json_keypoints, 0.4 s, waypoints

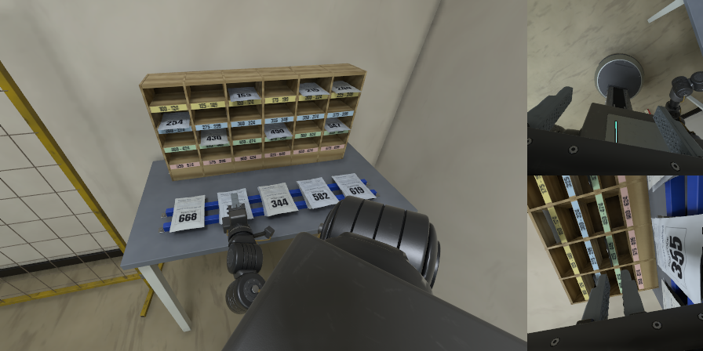R 446 -431 903, 72 -69 0, 0 0 -100, 17. L 300 119 1289, 0 0 -100, 0 -100 0, 110. Base. Head -57 39. Camera 97 -72 1401, 43 -65 -63, -83 -55 0
{"right": {"points": [359.3, -347.1, 903.5, 445.6, -430.6, 921.7, 445.6, -430.5, 885.0]}, "left": {"points": [299.9, 119.3, 1409.1, 299.9, 54.2, 1289.1, 299.7, 184.2, 1289.0]}, "base": [0.0, 0.0, 0.000], "head": [-0.986, 0.680]}

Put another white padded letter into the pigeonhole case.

{"right": {"points": [329.6, -327.3, 896.9, 415.5, -411.1, 915.7, 415.6, -411.1, 878.9]}, "left": {"points": [299.9, 119.5, 1409.0, 300.0, 54.3, 1289.1, 299.8, 184.3, 1288.9]}, "base": [0.0, -0.1, 0.000]}
